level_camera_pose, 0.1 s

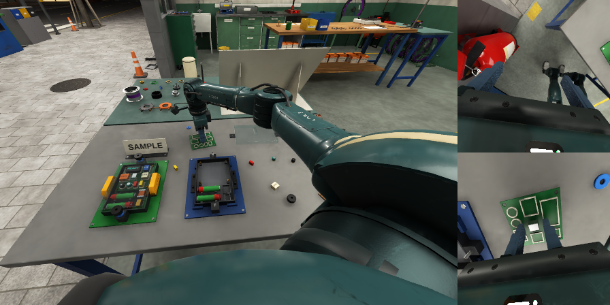R -115 457 569, 1 100 -1, -28 1 96, 34. L -568 242 -16, 0 100 0, 80 0 60, 110. Base. Head -37 44. Camera 479, 0 69 72, 100 0 0
R471614392501600499472501596034 L358560246500600500580500560110 B500500500 E500500

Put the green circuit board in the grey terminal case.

R471615392501600500472501596034
